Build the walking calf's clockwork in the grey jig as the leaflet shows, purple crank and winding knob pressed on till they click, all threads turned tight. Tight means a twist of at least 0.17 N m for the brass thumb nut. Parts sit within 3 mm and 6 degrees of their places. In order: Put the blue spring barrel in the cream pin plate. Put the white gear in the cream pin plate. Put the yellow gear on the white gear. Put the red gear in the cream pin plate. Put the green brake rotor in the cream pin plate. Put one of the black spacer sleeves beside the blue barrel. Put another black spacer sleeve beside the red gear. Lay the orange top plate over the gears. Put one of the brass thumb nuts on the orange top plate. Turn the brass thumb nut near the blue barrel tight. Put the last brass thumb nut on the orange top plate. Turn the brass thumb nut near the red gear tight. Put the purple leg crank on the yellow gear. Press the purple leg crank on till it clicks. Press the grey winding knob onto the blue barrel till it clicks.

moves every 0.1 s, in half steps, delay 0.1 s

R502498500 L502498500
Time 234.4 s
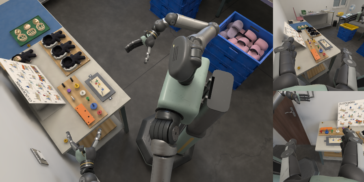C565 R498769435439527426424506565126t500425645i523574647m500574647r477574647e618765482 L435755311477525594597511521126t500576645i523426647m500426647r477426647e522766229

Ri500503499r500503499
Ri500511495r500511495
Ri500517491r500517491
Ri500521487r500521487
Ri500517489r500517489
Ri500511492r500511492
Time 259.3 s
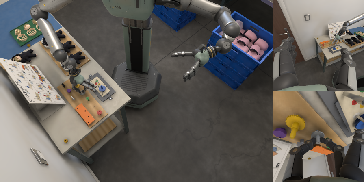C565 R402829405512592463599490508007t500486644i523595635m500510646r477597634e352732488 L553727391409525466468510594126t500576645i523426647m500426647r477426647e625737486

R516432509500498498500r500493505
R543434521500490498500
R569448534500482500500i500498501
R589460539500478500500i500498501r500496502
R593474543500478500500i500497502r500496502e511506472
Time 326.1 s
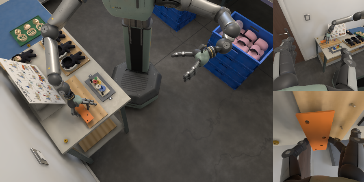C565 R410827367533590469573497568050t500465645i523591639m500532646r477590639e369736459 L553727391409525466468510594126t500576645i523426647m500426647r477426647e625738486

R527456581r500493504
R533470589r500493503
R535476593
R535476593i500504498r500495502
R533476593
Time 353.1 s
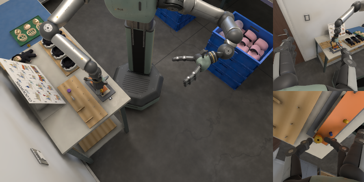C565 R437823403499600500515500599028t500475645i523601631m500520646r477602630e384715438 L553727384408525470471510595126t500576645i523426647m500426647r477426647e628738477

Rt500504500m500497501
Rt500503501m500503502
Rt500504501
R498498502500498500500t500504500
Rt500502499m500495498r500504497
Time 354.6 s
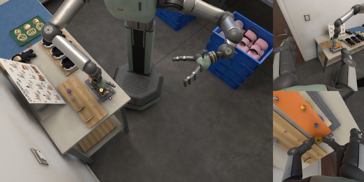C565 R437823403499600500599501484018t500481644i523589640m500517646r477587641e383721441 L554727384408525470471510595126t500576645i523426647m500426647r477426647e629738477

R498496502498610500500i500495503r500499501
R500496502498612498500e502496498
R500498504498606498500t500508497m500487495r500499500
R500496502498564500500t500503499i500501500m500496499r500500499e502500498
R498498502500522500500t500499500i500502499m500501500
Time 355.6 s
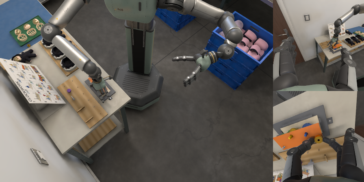C565 R437823403499600500548500412023t500479645i523582644m500519646r477585643e383721441 L553727384408525470471510595126t500576645i523426647m500426647r477426647e629738477

R500498502500454500500t500498500i500499500m500502500
R500500502500412500500i500510494r500508495
R498500504502392500500t500499500i500518489e508474488
R498500504502390500500m500501500r500513491
R498498502500390500500t500499500i500518487r500509493
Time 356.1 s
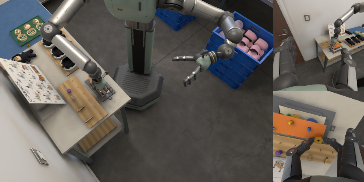C565 R437823403499600500595501468027t500477645i523590639m500522646r477591638e384717439 L553727384408525470471510595126t500576645i523426647m500426647r477426647e628738477

R500500502500388500500i500511492
R500500502500388500500i500507494e514474486
R498498502500390502500i500504496r500504497
R498498502500390502500i500503497
R498500502502388500500r500504497e514472488
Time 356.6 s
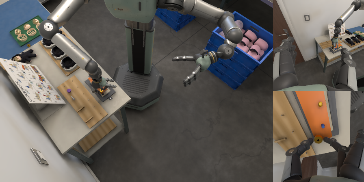C565 R437823403499600500575501566028t500476645i523601630m500522646r477597634e386710436 L553727384408525470471510595126t500576645i523426647m500426647r477426647e628738477

R498500502502390500500r500504496
R498500502502398500500t500501500m500499500r500505496
R500500504500436500500t500504500m500496500
R500498502500476500500
Rt500504500m500496500
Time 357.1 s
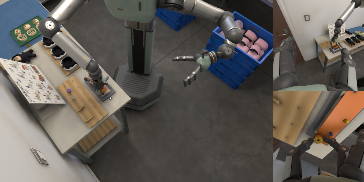C565 R438823403499600500514500599024t500478645i523602629m500519646r477600631e389705434 L553727384408525470471510595126t500576645i523426647m500426647r477426647e628738477

Rt500505500m500496500
Rt500502500m500498500
R498498504498508500500t500506498i500497503m500491497r500499500
R498498504498546500500t500510496i500494505m500484493r500496503
R498500504500588500500t500512495i500494505m500481492r500494505e492518506
R498500502498606498500t500513495i500494505m500482493r500495504
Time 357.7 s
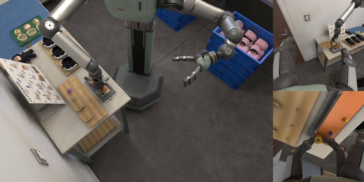C565 R437823403499600500529501596019t500480645i523600631m500517646r477597634e388706435 L554727384408525470471510595126t500576645i523426647m500426647r477426647e628738477

R498498502498610500500i500494505r500496503
R498498502500610500500i500493505r500496502
R498498502498612498500i500493505r500497502e494526508
R498498502498610498500i500493504r500498501
R498498502498610500500i500493504r500495503
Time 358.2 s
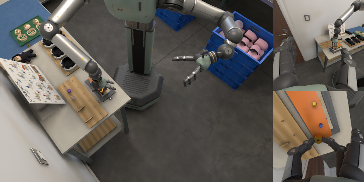C565 R437823403499600500599501515018t500481644i523590639m500516646r477590639e384715438 L553727384408525470471510595126t500576645i523426647m500426647r477426647e628738477

R500498504498610500500
R500498504498612500500i500494503e496522508
R498498502500610498500r500497502
R498500502500604498500t500509497i500497501m500486495r500498501
R500500502498564500500t500503499i500501499m500495499r500500499
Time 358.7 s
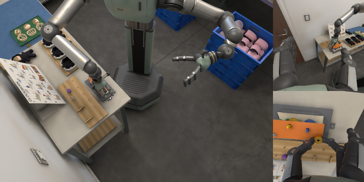C565 R437823403499600500564501423018t500481644i523581644m500517646r477584643e383722441 L553727384408525470471510595126t500576645i523426647m500426647r477426647e628738477

R500498502500524500500t500499500i500503498m500501500r500502499
R500498504500504500500r500502499
Rt500499500i500502499
Rt500499500m500501500
Rt500497500i500501500m500502500
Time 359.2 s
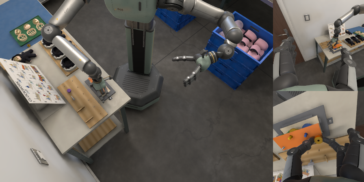C565 R437823403499600500548501412023t500479645i523584642m500519646r477585642e383722441 L554727384408525470471510595126t500576645i523426647m500426647r477426647e628738477

Rm500503500
Rm500502500
R498498502500476500500i500508495r500508494
R500498502500432500500t500499500i500513492m500501500r500511492e506480490
R500498502500400500500i500513491m500501500r500512491
R498498500500390500500i500510492r500510493
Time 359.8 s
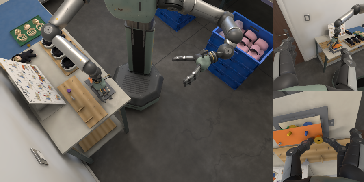C565 R437823403499600500567501426027t500477645i523591638m500521646r477591638e383721440 L553727384408525470471510595126t500576645i523426647m500426647r477426647e628738477

R498500502502388500500i500506495m500501500r500507495
R500498502502388500500i500504496r500505496e512472486
R498498502500390500500i500503498
R500498502500390500500
R500500504500390500500e514472486
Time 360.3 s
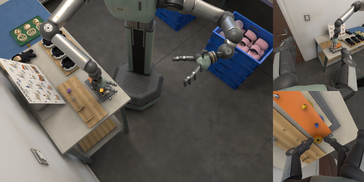C565 R437823403499600500595501530029t500476645i523602629m500523646r477601630e385713437 L553727384408525470471510595126t500576645i523426647m500426647r477426647e628737477

R498498502500390502500r500502498
R498498502500390502500
R500498502502388500500
R498498502502412500500t500503500m500497500r500502498
R498498502500456500500t500505500m500495500
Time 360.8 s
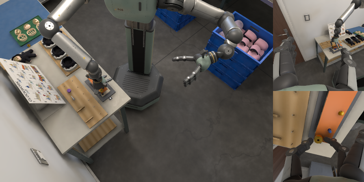C565 R437823403499600500525500597029t500476645i523603629m500523646r477601631e388706434 L554727384408525470471510595126t500576645i523426647m500426647r477426647e629738477

hold
Rt500505500m500495500r500502498
R498498502500502500500t500501500m500499500
Rt500505498i500499501m500492497r500501499
R498500502500526500500t500509496i500495504m500485494r500498502
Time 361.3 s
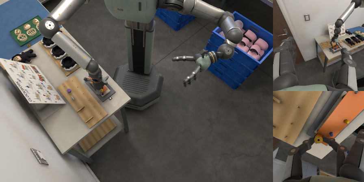C565 R437823403499600500514500599022t500480645i523603629m500519647r477600631e388705434 L553727384408525470471510595126t500576645i523426647m500426647r477426647e629738477

R498500502498570500500t500513495i500494505m500481492r500495504e492514506
R498498502498600500500i500494505r500493505
R498498502498608498500i500494505m500482493r500493505
R498500504498612498500i500494505r500493505e492526508
R498498504500612500500i500493505r500493504
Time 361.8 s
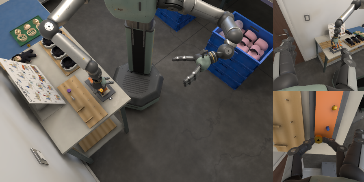C565 R437823403499600500571501570018t500481644i523596635m500517646r477593637e386710436 L553727384408525470471510595126t500576645i523426647m500426647r477426647e628738477

R498498504500610500500r500493504
R498500504498610500500
R498500504498610500500i500497502r500494503
R498498504498610498500e496522508
R498498502498610498500i500497502r500495502
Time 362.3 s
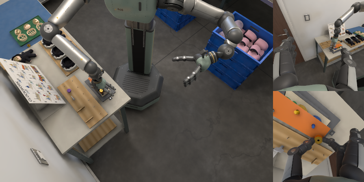C565 R437823403499600500593501464018t500481644i523588640m500517646r477583643e383718440 L553727384408525470471510595126t500576645i523426647m500426647r477426647e628738477

R500500504498610500500i500499501r500496502
R500498504500584500500t500506498m500491497r500499500
R500498502500542500500t500499500i500501499m500499500r500502499
R500500502500512500500m500501500
Rt500499500
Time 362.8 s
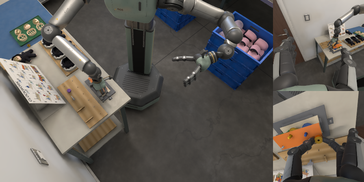C565 R437823403499600500548501412020t500480645i523587641m500518646r477580644e383723441 L553727384408525470471510595126t500576645i523426647m500426647r477426647e628738477

Rt500499500m500501500
Rt500499500
Rt500497500m500503500
R498498502500488500500
R498498502500448500500i500503498m500502500r500504498e502484494
R498498502500410500500i500509494m500501500r500511493
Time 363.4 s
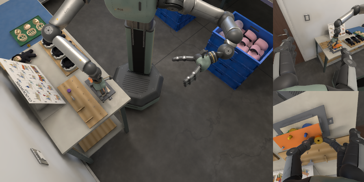C565 R437823403499600500554501416027t500477645i523588640m500521646r477581643e383721441 L553727384408525470471510595126t500576645i523426647m500426647r477426647e628738477

R500498502500392500500t500499500i500511492m500501500r500514492
R500498502502390500500i500510492r500513492e508474488
R498498502502390500500r500510493
R498498502500390500500r500507494
R500500504500390500500i500503498e510474488
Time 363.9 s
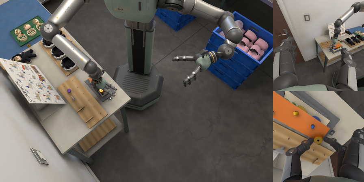C565 R437823403499600500600501501029t500476645i523597634m500522646r477599633e384715438 L554727384408525470471510595126t500576645i523426647m500426647r477426647e628738477

R500498502502390500500i500505495
R498498502502390500500i500504496r500503497
R498498502500390500500i500504497e514472488
R498498502500388500500
R500498502500402500500t500502500m500498500r500502498
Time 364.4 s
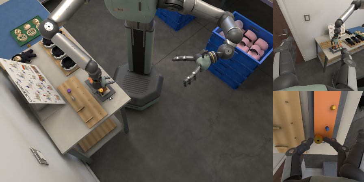C565 R437824403499600500558501582029t500476645i523601630m500522646r477600631e387709435 L553727384408525470471510595126t500576645i523426647m500426647r477426647e629738477

R500500502500438500500t500505500m500495500
R498500502500478500500
Rt500505500m500495500
R498498502500502500500t500499500m500499500
Rt500504498i500498502m500492497r500502498
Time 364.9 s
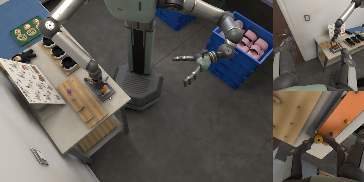C565 R437824403499600500514500599022t500480645i523603629m500519647r477599632e388705434 L554727384408525470471510595126t500576645i523426647m500426647r477426647e628738477

R498500504500512500500t500509497i500494505m500485494r500499501
R498500504500550500500t500513495m500481492r500496503
R498498502498590500500i500494505r500494505e492520506
R498498502498608500500t500513495i500494505r500493505
R498498502498612500500i500494505r500493505
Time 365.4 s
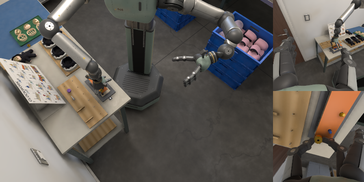C565 R437824403499600500548501588018t500481644i523597634m500516646r477596635e387708435 L553727384408525470471510595126t500576645i523426647m500426647r477426647e629738477

R498498502498612498500i500493505
R498498504498610498500t500512496r500495503e494524508
R496498504500610500500
R498500504500610500500i500498501r500497502
R498500504498612500500i500497502r500496502
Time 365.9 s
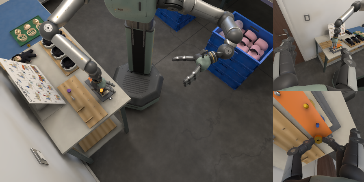C565 R437824403499600500600501493018t500481644i523589640m500517646r477587641e384717439 L553727384408525470471510595126t500576645i523426647m500426647r477426647e628738477

R498498504498612500500e496522508
R498498504498610500500
R498498504498600500500t500508497m500487496
R498500504500562498500t500502499i500501500m500496499r500501500
R498500502500520498500t500499500m500500499r500502499
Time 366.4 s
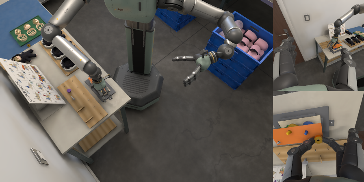C565 R437824403499600500551501414019t500481644i523586642m500517646r477583643e383723441 L553727384408525470471510595126t500576645i523426647m500426647r477426647e628738477

Rm500500499
R500498502t500499500i500501499m500500499
Rt500499500i500503498m500501500
Rt500497500i500502499m500502500
R498498502500490500500t500497500
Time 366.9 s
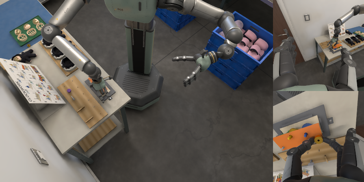C565 R437824403499600500548500412023t500479644i523586642m500520646r477585642e383723441 L553727384408525470471510595126t500576645i523426647m500426647r477426647e629738477

R500498502500450500500i500504497r500501500e504482492
R500498502500410500500i500508494m500501500r500509494
R500498502500392502500t500499500m500501500r500510493
R498500502500390500500i500509493r500511491
R498498502502390500500i500509492m500501501r500510492e508474488
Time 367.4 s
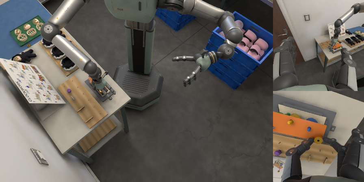C565 R437824403499600500592501461027t500477644i523593637m500521646r477593637e383719440 L553727384408525470471510595126t500576645i523426647m500426647r477426647e628738477

R498498504502390500500i500508494r500508494
R500498502500388500500r500505496
R500498502500390500500i500503498e512472488
R500498502500390502500r500501499
R500498502500390502500
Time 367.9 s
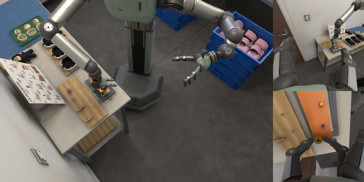C565 R437824403499600500574501568029t500476645i523603629m500522647r477602630e386710436 L553727384408525470471510595126t500576645i523426647m500426647r477426647e628738477

R500500502502390500500
R498500502502400500500t500501501m500497500e516472487
R498498502500438500500t500504501m500494500
hold
Rt500505500m500494500
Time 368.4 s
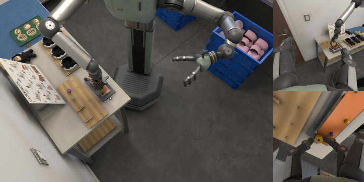C565 R437824403499600500514500599023t500479645i523603629m500519647r477603629e389705434 L554727384408525470471510595126t500576645i523426647m500426647r477426647e629738477

Rt500502499m500497499
Rt500506497i500498501m500490496r500497502
R498500502500512500500t500511496i500495504m500483493r500494505
R498500502500552500500t500513495i500494505m500480492r500494505
R498498502498590500500i500494505m500481492r500494505
R498498502498606498500t500513495i500494505r500494505
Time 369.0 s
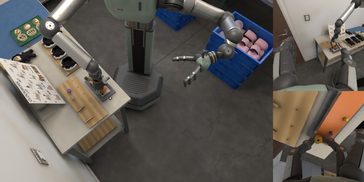C565 R437824403499600500531500595019t500480645i523598633m500516646r477598633e388707434 L554727384408525470471510595126t500576645i523426647m500426647r477426647e629738477

R498498502498610498500i500493505r500493505e492526508
R496498502498612500500i500493505r500493504
R498498504498610500500i500493504r500493504
R498500504500612498500i500494504r500493504
R496500504500610500500i500495503r500493504e498522506
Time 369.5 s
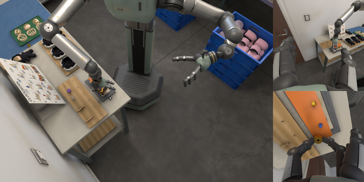C565 R437824403499600500597501524018t500480645i523589640m500516646r477588640e385714438 L554727384408525470471510595126t500576645i523426647m500426647r477426647e628738477

R496498504498610500500i500495503r500493504
R498498504498610500500i500498501m500481492r500494503
R498500504498612500500
R498500504500600500500t500509497i500499500m500486495r500499501e498516506
R498498504500560500500t500503499i500501500m500496499r500501499
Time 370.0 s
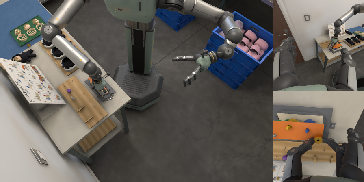C565 R437824403499600500562501422018t500481644i523583643m500517646r477579645e383722441 L553727384408525470471510595126t500576645i523426647m500426647r477426647e628738477

Rt500499500m500499500r500502499
Rm500500499
Rt500499500m500500499
Rt500498500i500501499
Rt500496500i500502499m500502500
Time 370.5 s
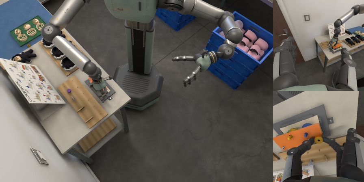C565 R437824403498600500548501412022t500480645i523585643m500519647r477581644e383722441 L553727384408525470471510595126t500576645i523426647m500426647r477426647e628738477

Rm500502500
R500498502500472500500t500498500m500502500
R500498502500428500500i500504497m500502500r500506497
R500498502500398500500i500511492r500513492
R498500502502388500500r500514492e506478490
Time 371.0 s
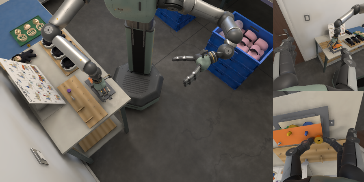C565 R437824403498600500575501434028t500476645i523585642m500522647r477584642e383720440 L553727384408525470471510595126t500576645i523426647m500426647r477426647e628738477

R498500502502390500500r500513491
R498498502500390500500t500499500i500513489r500510492e508472488
R500498502500390500500r500507494
R500498502502390500500
R500498502502388500500i500507494
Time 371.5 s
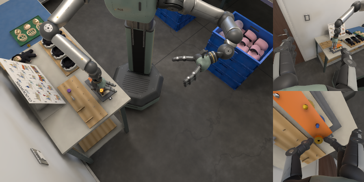C565 R437824403499600500598501521029t500476645i523596635m500522647r477600631e385714438 L553727384408525470471510595126t500576645i523426647m500426647r477426647e629738477

R500498502500390500500i500507494e516472485
R500498502500388500500i500504496r500501499
R500498502500390500500
R498500502502418500500t500503500i500501499m500496500
R498498502500462500500t500504500m500495500
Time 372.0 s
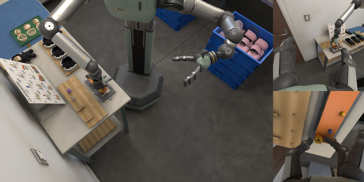C565 R437824403499600500531501595029t500475645i523602630m500522647r477602629e388707435 L553727384408525470471510595126t500576645i523426647m500426647r477426647e628738477

R498498502500492500500t500504500m500495500
Rt500504500m500495500
Rt500504500m500499500
Rt500503499i500499501m500494498r500499501
R500500502498530500500t500507498i500496504m500487495r500496504e500506500
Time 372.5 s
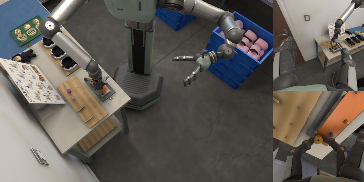C565 R437824403499600500515500599022t500479645i523603629m500519647r477602629e388706434 L553727384408525470471510595126t500576645i523426647m500426647r477426647e628738477

R500500502498574500500t500511495i500494505m500480491r500494505
R498498502498602498500t500512496i500494505r500494505
R496498502498610498500t500513496i500494505m500481493r500494505e492526508
R496498502500610500500i500494505m500482493r500494505
R498498504500612500500i500494505r500493505
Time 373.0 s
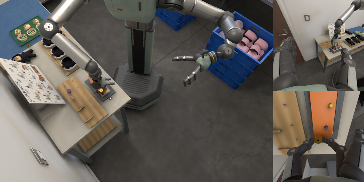C565 R437824403499600500585501552018t500481645i523595636m500516646r477595636e386712437 L553727384408525470471510595126t500576645i523426647m500426647r477426647e628738477

R498500504498612500500t500512495i500494504
R498500504498610500500e494522508
R498498504498610498500i500497502r500496502
R498498504498610498500i500496502r500495503
R498498504500610500500
